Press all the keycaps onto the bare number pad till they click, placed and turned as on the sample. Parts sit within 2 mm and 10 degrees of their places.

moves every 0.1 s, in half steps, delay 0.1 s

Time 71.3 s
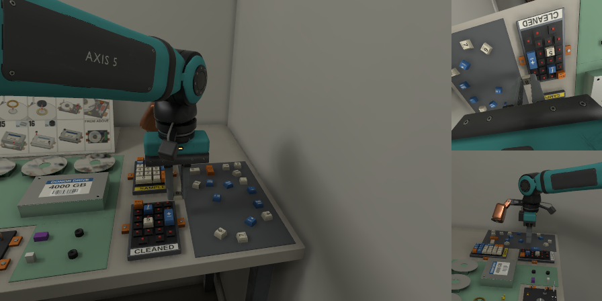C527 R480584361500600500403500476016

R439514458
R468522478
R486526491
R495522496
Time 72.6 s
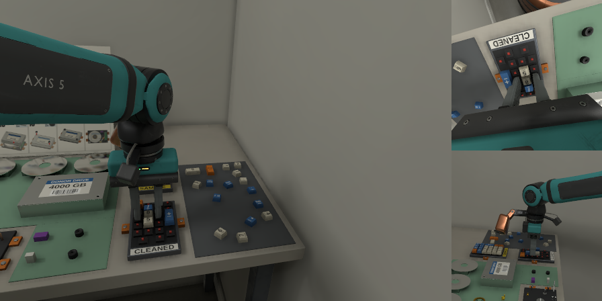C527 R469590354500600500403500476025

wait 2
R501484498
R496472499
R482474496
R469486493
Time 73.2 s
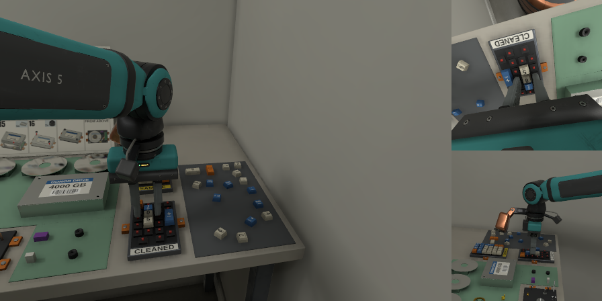C527 R469587354500600500403500476025

R471504492
R483516494
R495524496
R499526497
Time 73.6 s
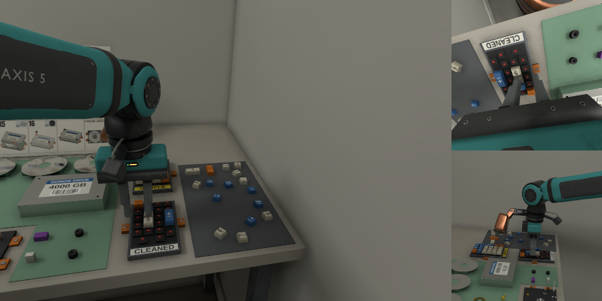C527 R465588353501600500403501476025

R501524498
R501520498499500502500
R501502498
R499484497
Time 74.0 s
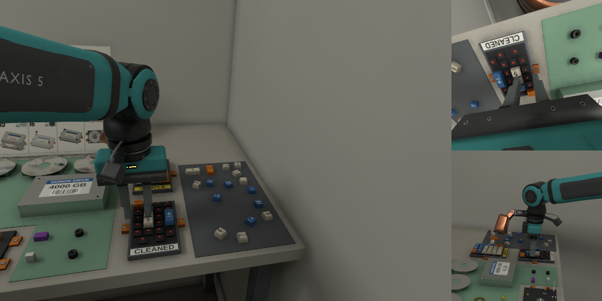C527 R465588353501600501403502476025

R499480497
R499482497
hold
hold
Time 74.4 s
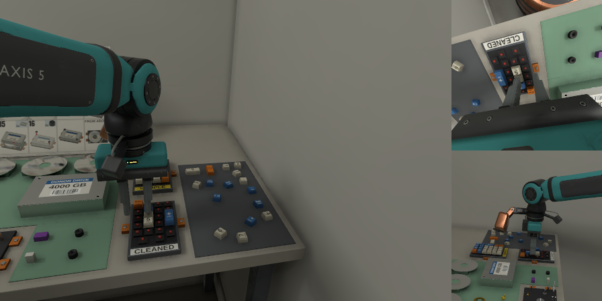C527 R465586353500600500403500476025

hold
R529488508500498500531
R561482518500496500500
R597482531500494500500
R616490538500492500500
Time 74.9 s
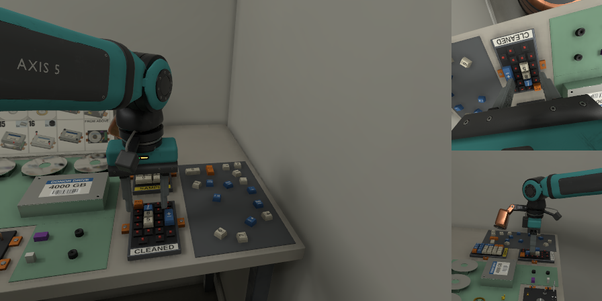C527 R471584355500600500403500475056

R628494541500492500500
R633498543500492500500
R633498543501492498500
R633500543501492498500
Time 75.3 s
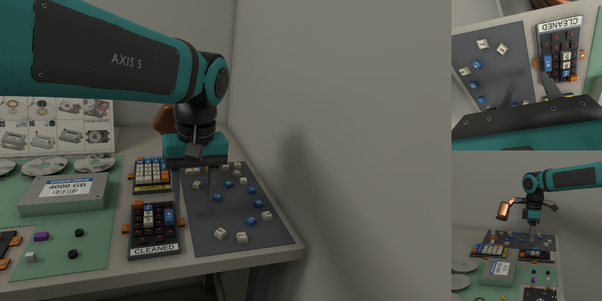C527 R493584363499600500405499470056

R628506541501492498500
R617516536501492498500
R590526529501494498500
R561534518501494498500
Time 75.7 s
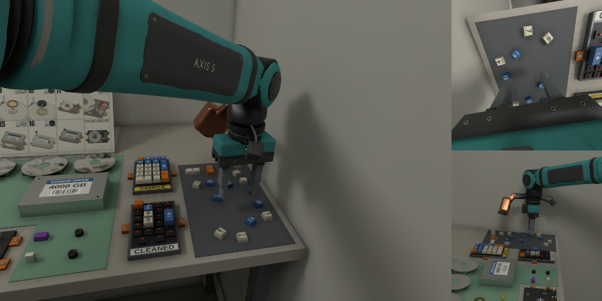C527 R515586370499600500406499466056

R533536510
R514534503
R502526501
R499516497
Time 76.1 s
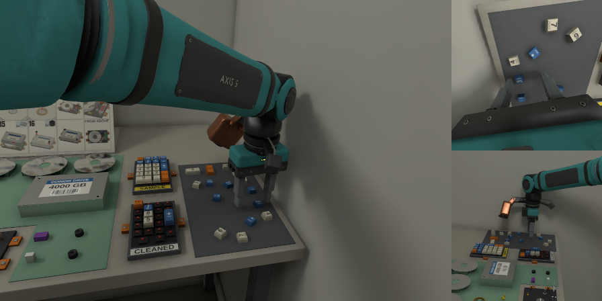C527 R521592372500600500407500464056

R499508497
hold
hold
hold
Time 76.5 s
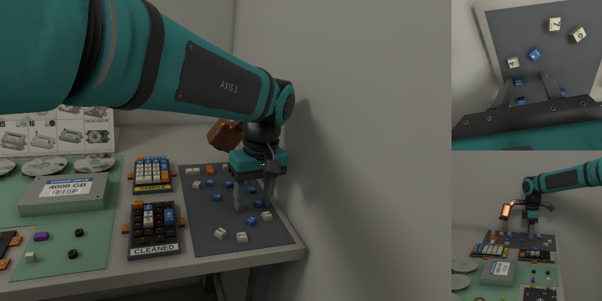C527 R521594372500600500407500464056

R498498499500500500460
R498498499500500500460
R498498499500500500460
R499498497500500500467
hold
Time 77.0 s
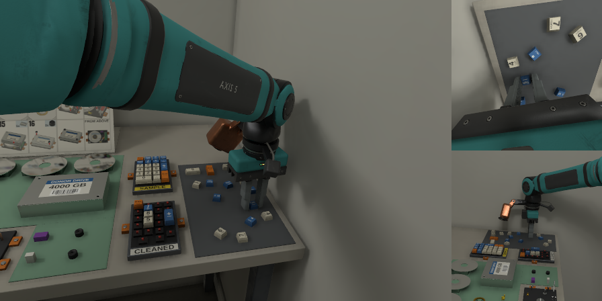C527 R521594372500600500407500464022

hold
R500494500
R500480500
R494464498
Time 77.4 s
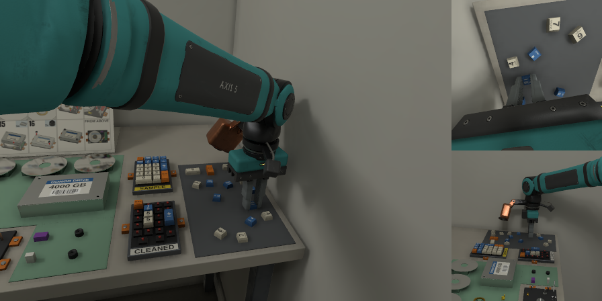C527 R521594372500600500407500464016

R462448493500504500500
R426442486500506500500
R384454481500508500500
R358474475500508500500
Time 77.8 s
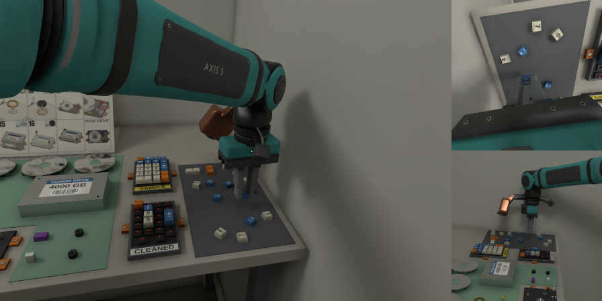C527 R513586371500600500406500466016

R341492474500508500500
R339496473502510501500
R346498473501510503500
R358500475501510503500
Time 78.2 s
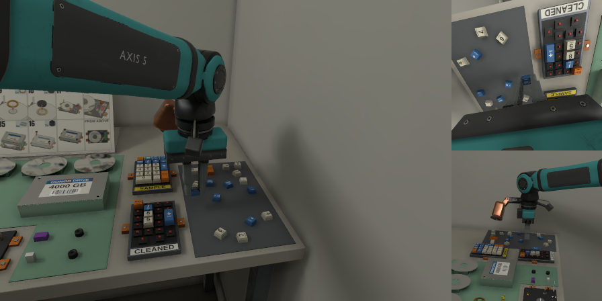C527 R487584366501600500404501471016

R388508480499508502500
R422514486499506502500
R459518491
R482520496
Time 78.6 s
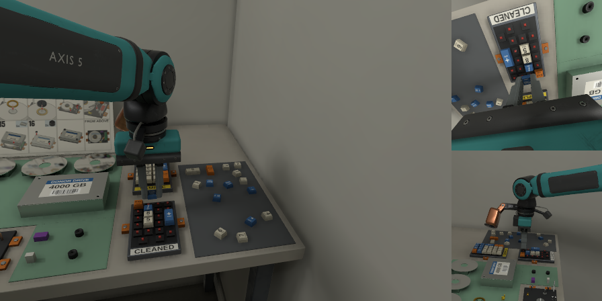C527 R468585363501600500403501475016

R494514498
R498508499
R501504498
R501500498
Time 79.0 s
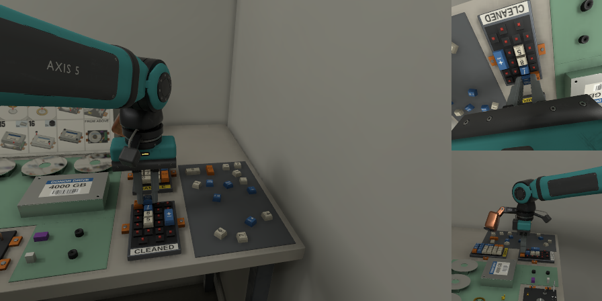C527 R467588363500600500403500476016

hold
hold
hold
R499498497500500500510
R499498497500500500509
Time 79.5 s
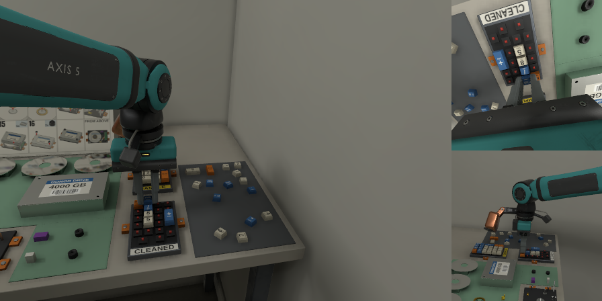C527 R467588363500600500403500476016

hold
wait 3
R501490498
R503484499
R516484504
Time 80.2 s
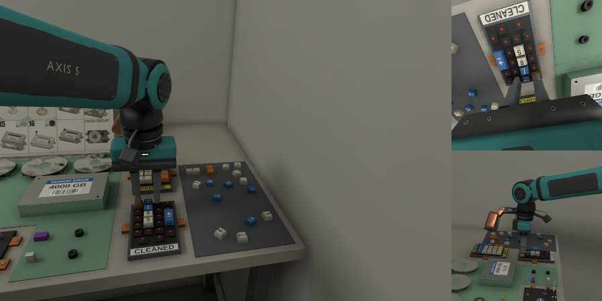C527 R467588363500600500403500476025

R530492507
R527504508
R516514504
R504522500
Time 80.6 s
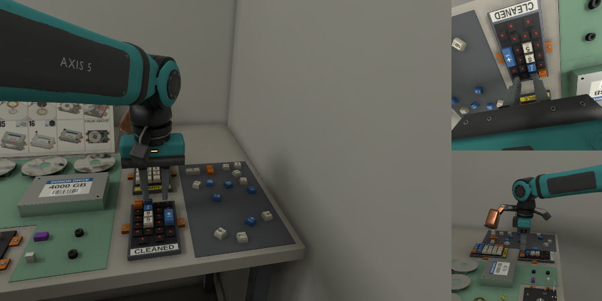C527 R471587365500600500403500476025

R501524498
R499520497
hold
hold
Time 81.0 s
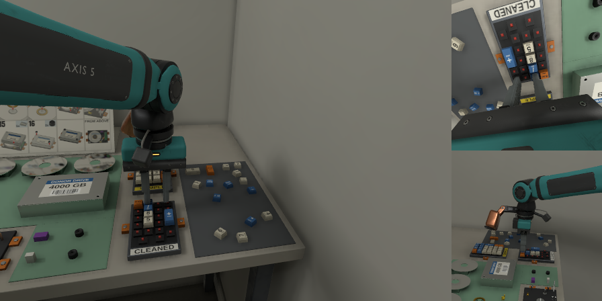C527 R471588365499600500403499476025

R501500498
R504482501501494498500
R522472521501462498500
R545466544501424498500
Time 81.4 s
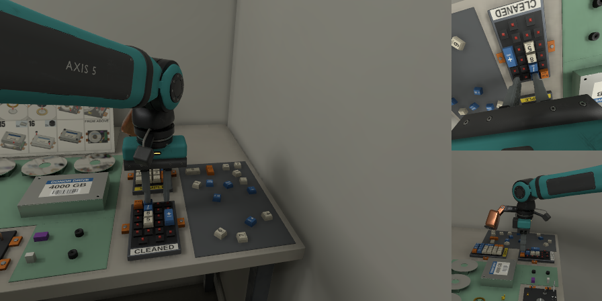C527 R472587365499600500404499474025

R570478570501394498500
R585490587501382498500
R590502591501378498500
R587510587500376500500
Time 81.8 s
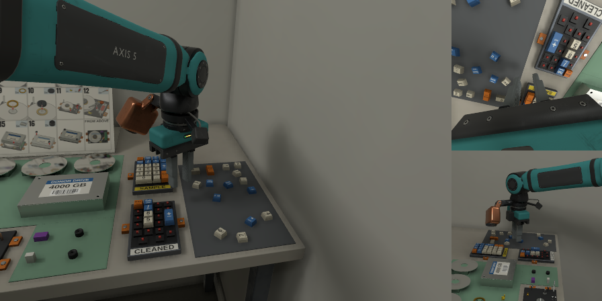C527 R483584377500600500436500423025

R574520572500384500500
R555530554500398500500
R533536531501426498500
R516536514
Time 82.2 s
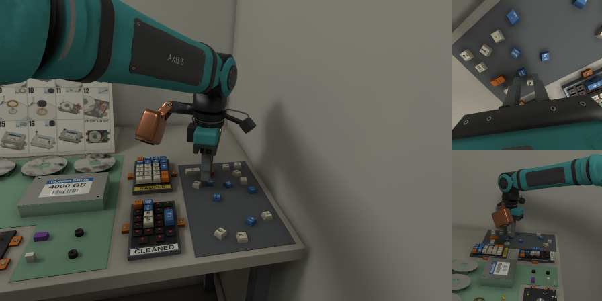C527 R495587389499600500491500400025

R504530501
R501520498
R499510497500500500500
hold
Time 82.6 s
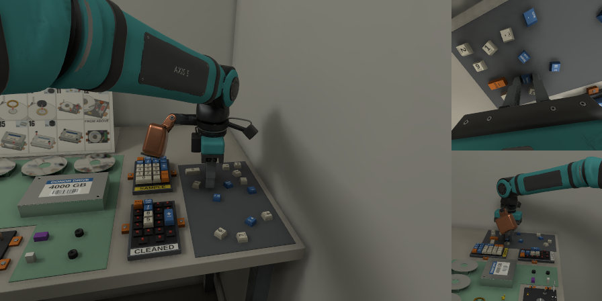C527 R497593391500600500509500400025

hold
hold
R501498498500500500475
hold
hold
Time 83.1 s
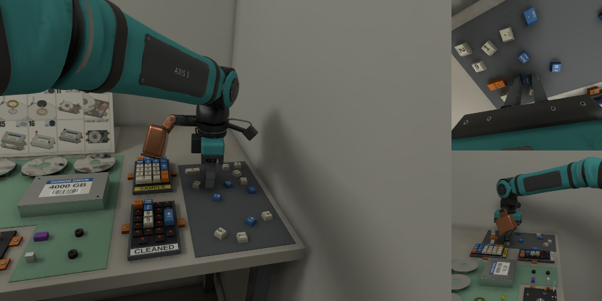C527 R497594391500600500509500400022

hold
R499494497
R499480497
R497462497500508500500
R491446488502542501500
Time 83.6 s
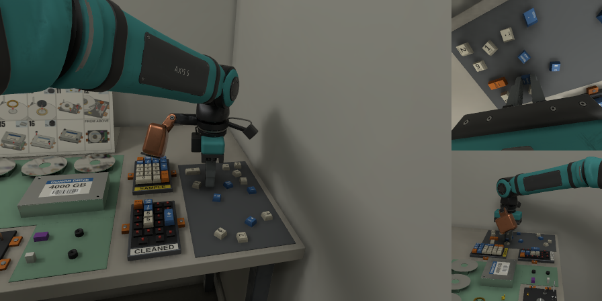C527 R497592391500600500509500400017

R484442479502578501500
R474456465500610500500
R470476459500624500500
R467494456500630500500
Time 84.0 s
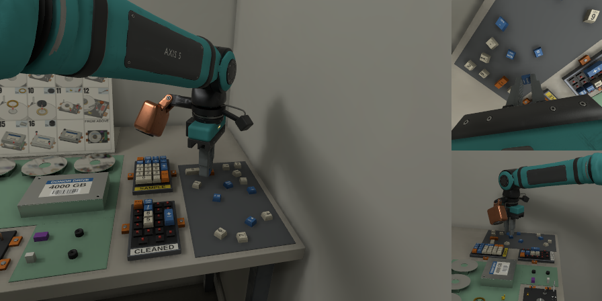C527 R494584388500600500472500404017

R465498455502632501500
R465498455502632501500
R465496455502632501500
R465498455500634500500
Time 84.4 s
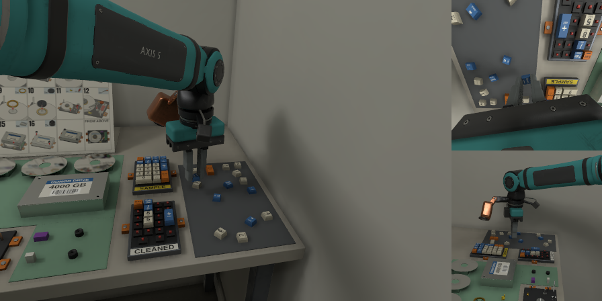C527 R488584380500600500408500461017

R465496455500634500500
R465498455500634500500
R465496457500634500500
R466498458500634500500
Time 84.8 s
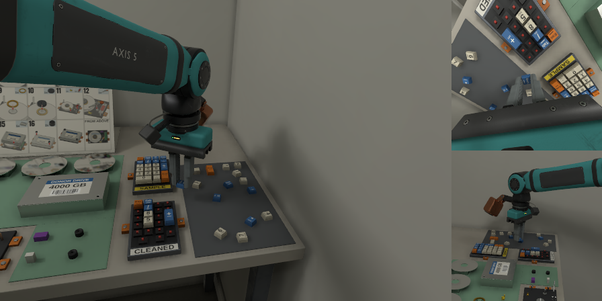C527 R482584373500600500408500540017

R471500464500630500500
R477506470500614500500
R484514479500590500500
R491520488500556500500
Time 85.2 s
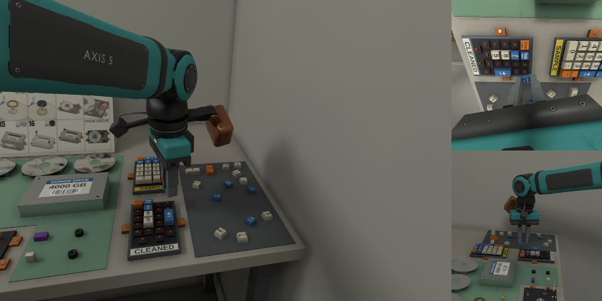C527 R477585367500600500460500591017

R496526494
R499522497
R501516498
R499508497
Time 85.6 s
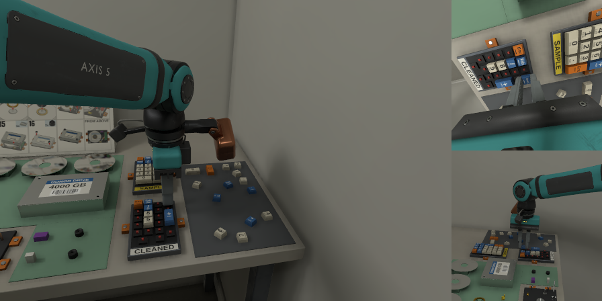C527 R476589366500600500476500597017

hold
hold
R501498498500500500510
R501498498500500500508
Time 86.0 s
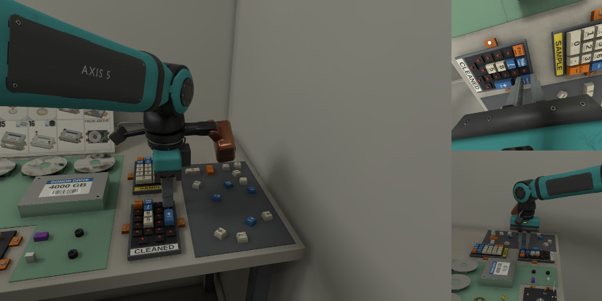C527 R476590366500600500476500597017

hold
hold
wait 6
R501484498
R499472502
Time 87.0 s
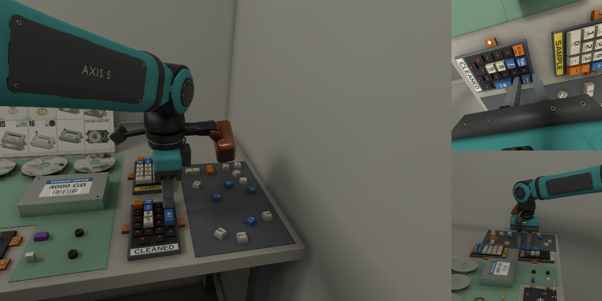C527 R476590366500600500476500597025

R494474515
R492486527
R492504527
R495514513
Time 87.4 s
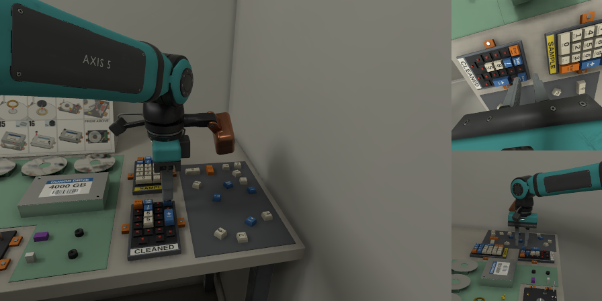C527 R476586369500600500476500597025

R497522501
R499524497
R501522498
hold
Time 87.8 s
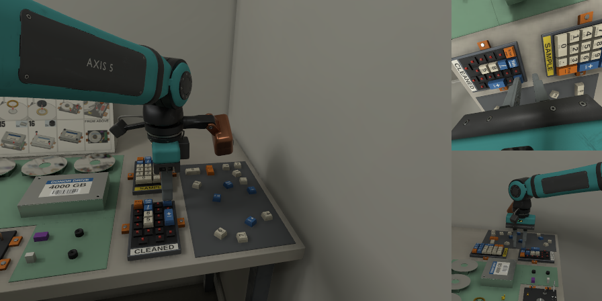C527 R475588370501600500476500597024

hold
R501500498
R503482503501496503500
R520472527502470501500
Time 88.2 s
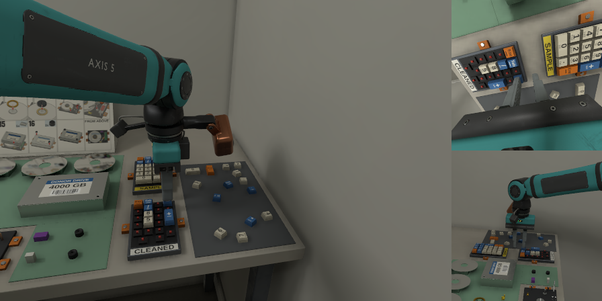C527 R475588370500600499476501597025

R542468554502438501500
R566476586502412501500
R582488607500398500500
R593494619500392500500
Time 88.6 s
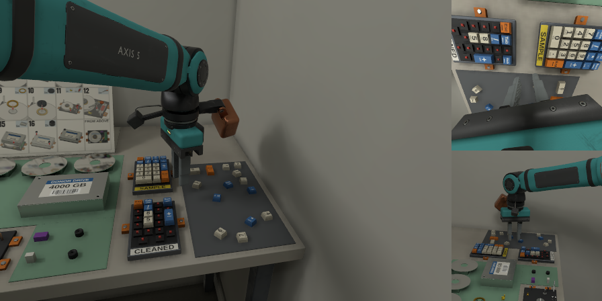C527 R483584380500600500443500582025

R594498622501390498500
R591506617502392501500
R582514607502394501500
R566526582502406501500
